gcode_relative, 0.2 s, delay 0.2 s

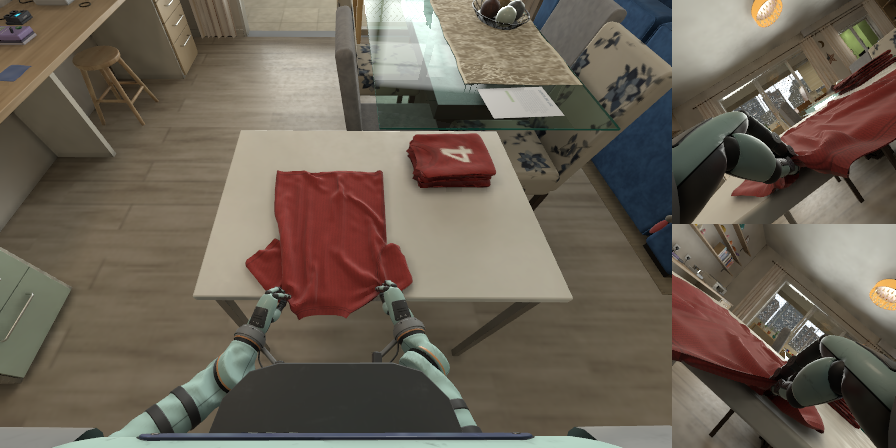R 361 -109 20, 61 20 -76, 76 9 64, 0, tips 13 39 103, 19 43 106, 3 40 107. L 343 120 21, 58 -34 -74, -77 7 -64, 0, tips 12 -36 104, 18 -40 105, 4 -39 105. Base. Head 0 54. Camera 74 0 715, 57 0 -82, 0 -100 0

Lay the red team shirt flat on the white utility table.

T1 G91 G1 X-0.5 Y-3.7 Z-0.1 A0.0 B0.0 C-0.5 S0.0
T2 G91 G1 X1.0 Y6.5 Z0.1
